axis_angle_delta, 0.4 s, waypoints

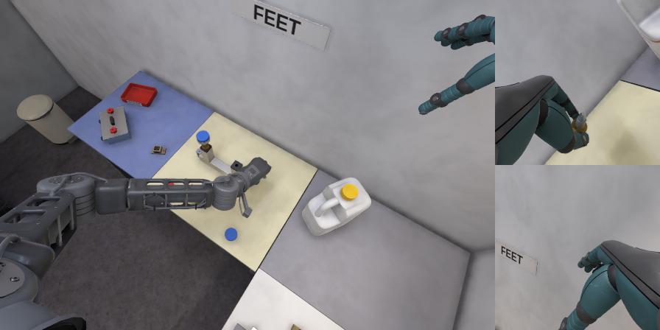R 618 -43 1416, 21 49 -84, 91 22 36, 96, tips 15 -12 123, 21 106 124, 4 106 125, -13 107 122. L 548 195 909, 40 9 -91, -89 26 -36, 8, tips 15 -30 124, 16 -63 125, 7 -44 63, -10 -42 56. Camera 214 35 1675, 39 25 -89, 55 -84 0

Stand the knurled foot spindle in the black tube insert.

right position: 0.0 0.0 0.0
left position: -0.7 2.6 3.7; rotation: -0.78 0.02 0.62 26.8; gripper: 0.0; thumb: 0.2 -1.7 -0.5; index: 0.3 1.7 -0.5; middle: 0.0 0.0 0.0; ring: 0.0 0.0 0.0
